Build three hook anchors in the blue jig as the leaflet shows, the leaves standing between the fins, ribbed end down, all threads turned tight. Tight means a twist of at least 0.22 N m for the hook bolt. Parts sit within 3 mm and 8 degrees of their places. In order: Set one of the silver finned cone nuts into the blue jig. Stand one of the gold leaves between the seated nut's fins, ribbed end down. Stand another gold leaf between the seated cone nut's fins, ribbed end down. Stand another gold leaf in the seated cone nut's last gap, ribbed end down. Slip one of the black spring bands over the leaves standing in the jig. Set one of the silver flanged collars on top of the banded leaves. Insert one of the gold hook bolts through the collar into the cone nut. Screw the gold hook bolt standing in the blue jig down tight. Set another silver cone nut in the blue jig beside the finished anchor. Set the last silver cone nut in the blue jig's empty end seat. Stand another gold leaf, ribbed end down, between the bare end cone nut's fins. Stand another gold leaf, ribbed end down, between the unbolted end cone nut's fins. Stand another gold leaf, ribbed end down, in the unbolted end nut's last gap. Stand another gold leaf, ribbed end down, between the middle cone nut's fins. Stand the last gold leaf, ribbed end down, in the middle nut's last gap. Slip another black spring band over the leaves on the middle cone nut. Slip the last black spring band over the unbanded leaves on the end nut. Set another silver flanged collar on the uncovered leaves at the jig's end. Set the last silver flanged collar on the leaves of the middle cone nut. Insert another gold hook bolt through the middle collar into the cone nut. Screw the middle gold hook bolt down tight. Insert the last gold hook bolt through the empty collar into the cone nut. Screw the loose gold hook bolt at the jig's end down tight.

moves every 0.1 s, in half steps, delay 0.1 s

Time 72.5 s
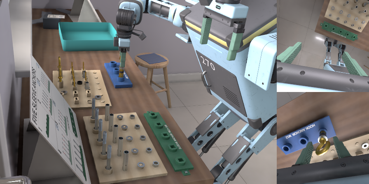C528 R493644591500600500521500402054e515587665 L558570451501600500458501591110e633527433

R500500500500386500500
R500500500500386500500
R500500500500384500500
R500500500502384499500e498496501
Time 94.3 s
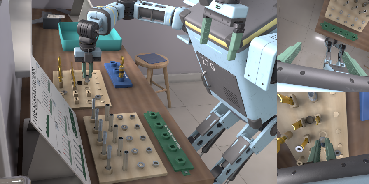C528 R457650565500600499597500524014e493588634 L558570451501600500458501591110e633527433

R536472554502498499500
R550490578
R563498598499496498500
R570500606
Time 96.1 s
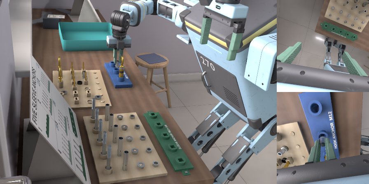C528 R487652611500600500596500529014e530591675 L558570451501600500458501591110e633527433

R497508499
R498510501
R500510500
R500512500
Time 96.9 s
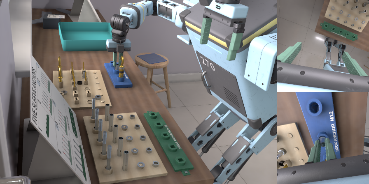C528 R487656611500600499596500529014e530591675 L558570451501600500458501591110e633527433

R500512500
R500512500
R500510500
R500506500
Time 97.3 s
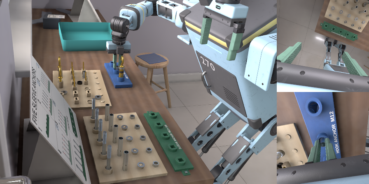C528 R487659611500600499596500529014e529592675 L558570451501600500458501591110e633527433

hold
hold
R500504500500500500511
hold
hold
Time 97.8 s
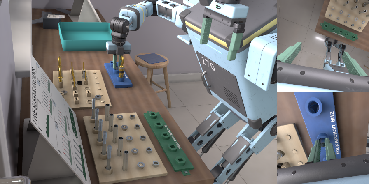C528 R486659611500600499596500529016e529592675 L558570451501600500458501591110e633527433

hold
R502490499500500500507
R500474500
R490460495
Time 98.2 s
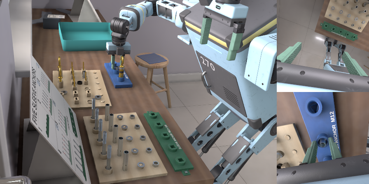C528 R487659611500600499596500529032e529592675 L558570451501600500458501591110e633527433

R475452487
R450460476500502500500
R423480462e432486457
R401496452502504499500e415482437
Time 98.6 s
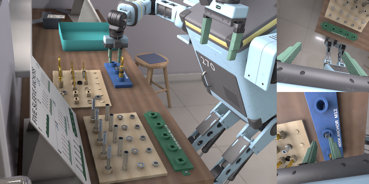C528 R481650609500600499596501528032e525591672 L558570451501600500458501591110e633527433

R389500447502504499500
R394502450500504500500
R410502455
R435506468501502502500
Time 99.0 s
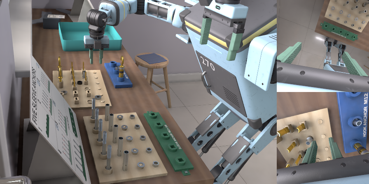C528 R459650598501600500597499525032e508588657 L558570451501600500458501591110e633527433

R460512481
R482514491
hold
hold
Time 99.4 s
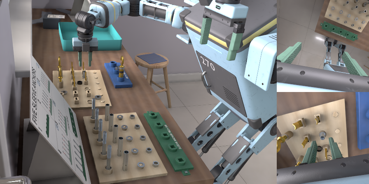C528 R449652593501600500597500525032e501588649 L558570451501600500458501591110e633527433

hold
R498508501500502500500
R499516503498502501500
R501530502
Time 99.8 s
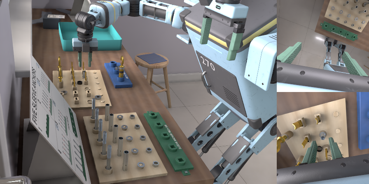C528 R449652593500600500597500524032e501589649 L558570451501600500458501591110e633527433

R501540502
R500534500
R500524500
R499512498e496496495
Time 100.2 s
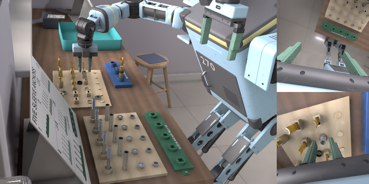C528 R449659593500600499597500524032e501591649 L558570451501600500458501591110e633527433

R500506500499500498468
hold
R500502500500500500500
hold
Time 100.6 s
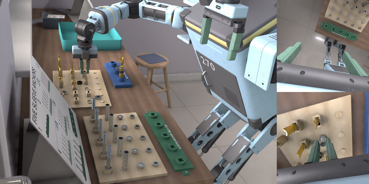C528 R449661593501600499597500524015e501591648 L558570451501600500458501591110e633527433

R500498500
R500484500
R504468505
R517452520
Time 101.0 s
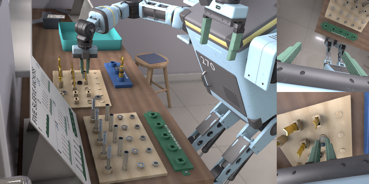C528 R449660593500600499597500524014e501590649 L558570451501600500458501591110e633527433

R532444540500498500500
R555458568
R574482594502496499500
R585498607
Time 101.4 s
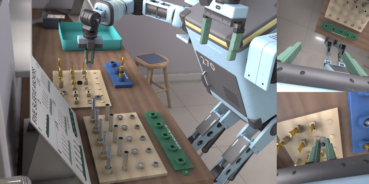C528 R456650601500600499597501525014e509588658 L558570451501600500458501591110e633527433

R587500607502496499500
R579500596
R568502581501496497500
R545508555
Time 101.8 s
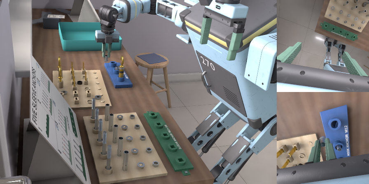C528 R474649624499600500596501527014e531591676 L558570451501600500458501591110e633527433

R524514530e538508513
R507510510500500500500e516508505
R501504502e506506500
R500500500
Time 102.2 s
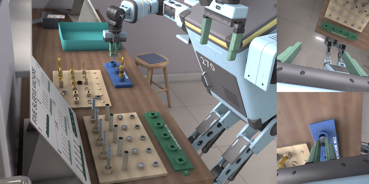C528 R480652632500600500596500528014e540592680 L558570451501600500458501591110e633528433

hold
hold
R500504500
R500506500
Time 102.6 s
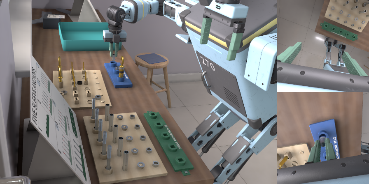C528 R480652632500600500596500528014e540592680 L558570451501600500458501591110e633527433

R500508500
R500508500
R500510500
R500510500
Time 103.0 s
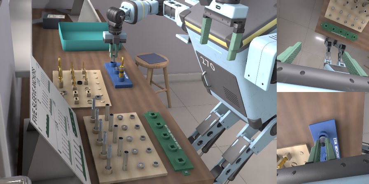C528 R480653632500600500596500528014e540592680 L558570451501600500458501591110e633527433

R500512500
R500512500
R500512500
R500512500
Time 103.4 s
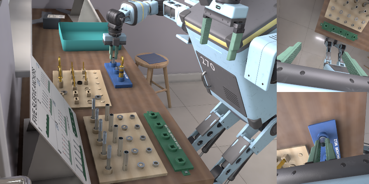C528 R480656632500600500596500528014e540592680 L558570451501600500458501591110e633527433

R500512500
R500510500
R500510500
R500510500
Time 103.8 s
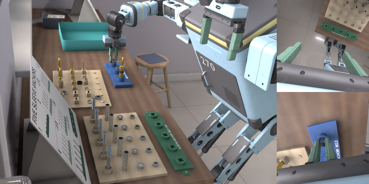C528 R480658632500600500596500528014e540592680 L558570451501600500458501591110e633527433

R500508500
hold
hold
R500500500
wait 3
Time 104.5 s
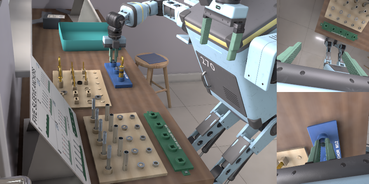C528 R480659632500600500596500528014e540592680 L558570451501600500458501591110e633527433

R500500500500500500511
hold
hold
hold
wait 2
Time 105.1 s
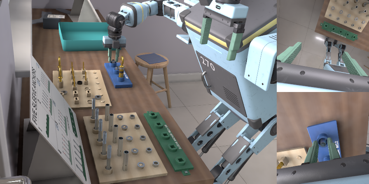C528 R480659632500600500596500528025e540592680 L558570451501600500458501591110e633527433

R500500500500500500507
R499488498
R497470497498502501500
R484444488498516501500
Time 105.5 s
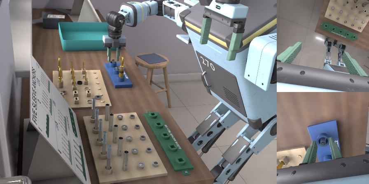C528 R480657632500600500596500528032e540592680 L558570451501600500458501591110e633527433

R464426480500534500500
R436436464502560499500
R413464450500582500500
R399486442500594500500
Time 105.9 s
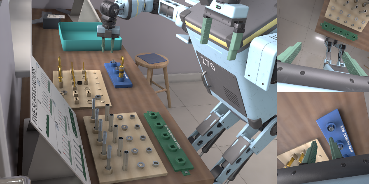C528 R470644626500600500600500495032e532591676 L558570451501600500458501591110e633527433

R396496437500600500500e402484431
R394500437501602502500e407484420
R394500439501602502500e416486416
R405502444501592502500e426492414
